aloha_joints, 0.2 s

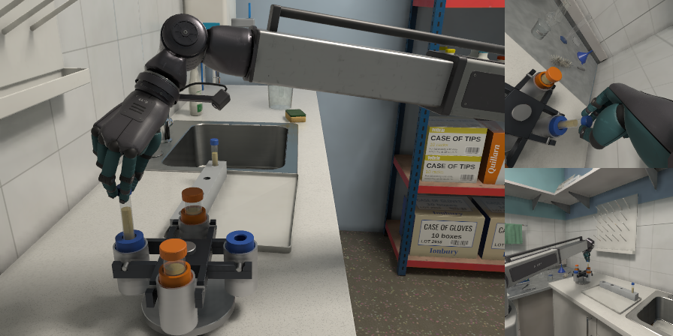R joints -11 100 304 28 -68 -72, 887 251 210, 32 -6 -95, 27 96 3, 14, tips 15 32 122, 24 61 123, 6 61 123, -8 28 65, -16 31 56. Torso joints 680. Base. Camera 691 819 465, 2 -93 -37, -100 -2 0
[-0.197, 1.739, 0.304, 0.494, -1.182, -1.264, 0.15, 0.015, 0.032, 0.122, 0.024, 0.061, 0.123, 0.006, 0.061, 0.123, -0.008, 0.028, 0.065, -0.016, 0.031, 0.056, 0.680, 0.000, 0.000, 0.000]

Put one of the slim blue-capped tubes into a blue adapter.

[-0.198, 1.696, 0.298, 0.503, -1.144, -1.286, 0.00, 0.017, 0.045, 0.118, 0.023, 0.056, 0.122, 0.005, 0.054, 0.120, -0.008, 0.029, 0.064, -0.016, 0.031, 0.057, 0.680, 0.000, 0.000, 0.000]
